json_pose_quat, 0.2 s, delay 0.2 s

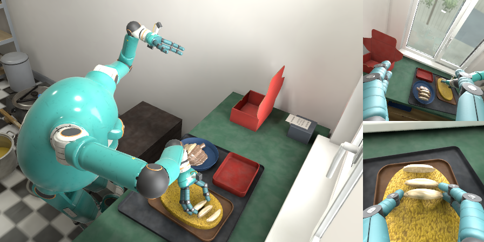R 521 -229 49, 47 -47 -75, -64 -77 8, 74, tips 0 -49 146, 12 38 147, -12 46 147. L 363 322 410, 85 -49 -18, -42 -84 34, 126, tips 0 75 145, 12 -74 147, -12 -74 147. Base. Camera 439 -921 986, -1 79 -62, 100 6 6
{"right": {"position": [0.521, -0.229, 0.049], "rotation": [0.154, 0.884, -0.304, 0.321], "gripper": 0.074, "thumb": [0.000, -0.049, 0.146], "index": [0.012, 0.038, 0.147], "middle": [-0.012, 0.046, 0.147]}, "left": {"position": [0.363, 0.322, 0.410], "rotation": [0.273, 0.765, -0.065, 0.580], "gripper": 0.126, "thumb": [0.000, 0.075, 0.145], "index": [0.012, -0.074, 0.147], "middle": [-0.012, -0.074, 0.147]}, "base": [0.000, 0.000, 0.000]}

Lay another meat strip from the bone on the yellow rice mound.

{"right": {"position": [0.521, -0.228, 0.047], "rotation": [0.153, 0.884, -0.304, 0.321], "gripper": 0.082, "thumb": [0.000, -0.054, 0.146], "index": [0.012, 0.043, 0.147], "middle": [-0.012, 0.050, 0.147]}}
